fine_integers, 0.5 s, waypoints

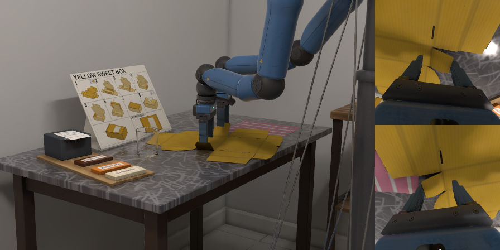R 590 -96 808, -1 3 -100, -49 87 3, 71. L 461 137 806, 2 -3 -100, -48 88 -3, 70. Base. Camera -893 1571 1271, 70 -69 -21, -70 -71 1
58995,-9569,80762,7876,-30367,-434,7068,46119,13661,80559,-7754,30332,-520,7049,0,0,0

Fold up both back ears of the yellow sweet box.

59694,-11010,76769,7863,-30263,-765,7000,45394,15017,76817,-7748,30310,-794,7000,6,-10,-2
